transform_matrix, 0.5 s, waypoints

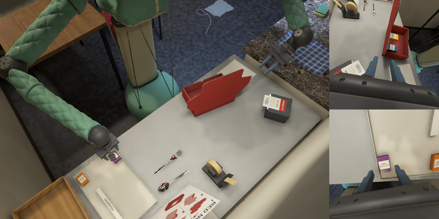R 701 -563 72, 0 0 -100, 27 -96 0, 59. L 805 278 236, -13 -69 -71, -99 16 2, 35. Base. Camera 1205 -504 1151, -45 23 -86, 54 84 -5
right matrix: 0.963 0.269 0.000 0.701 0.269 -0.963 0.003 -0.563 0.001 -0.003 -1.000 0.072; gripper: 0.059
left matrix: -0.098 -0.987 -0.126 0.805 -0.701 0.159 -0.695 0.278 0.706 0.021 -0.708 0.236; gripper: 0.035
base: 0.000 0.000 0.000

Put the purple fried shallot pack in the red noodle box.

right matrix: 0.961 0.277 -0.002 0.701 0.277 -0.961 -0.004 -0.562 -0.003 0.004 -1.000 0.025; gripper: 0.053
left matrix: -0.098 -0.987 -0.126 0.805 -0.701 0.159 -0.695 0.278 0.707 0.020 -0.707 0.236
